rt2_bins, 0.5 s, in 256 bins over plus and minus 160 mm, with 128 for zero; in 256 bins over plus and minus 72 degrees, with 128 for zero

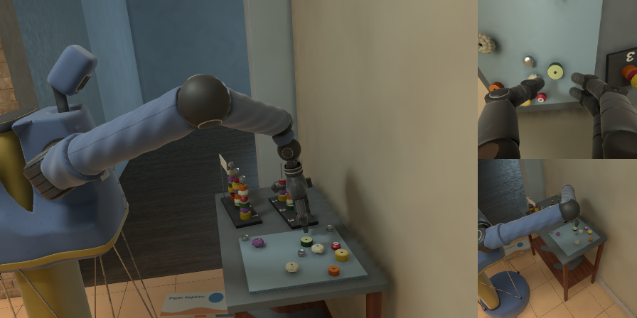R 823 -171 98, 14 -3 -99, 18 98 -1, 47, tips 0 -36 177, 15 34 178, -15 34 178. Base. Camera 555 -1371 736, 5 95 -31, 99 -8 -9

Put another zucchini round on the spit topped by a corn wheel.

0 129 122 123 129 128 127 176 128 128 128 128 128 128 128 128 128 128 128 128
